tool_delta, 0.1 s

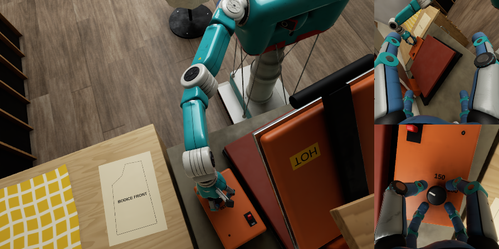R 5 849 110, 21 94 -28, -97 24 8, 42, tips 0 -28 123, 28 0 123, 0 28 123, -28 0 123. L 523 591 507, -82 52 -23, -20 12 97, 126, tips 0 73 123, 73 0 123, 0 -73 123, -73 0 123. Camera 1838, -10 92 39, 99 11 0

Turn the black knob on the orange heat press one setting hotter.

R500501503500500500480t500511500i489500500m500489500r511500500 L500500500
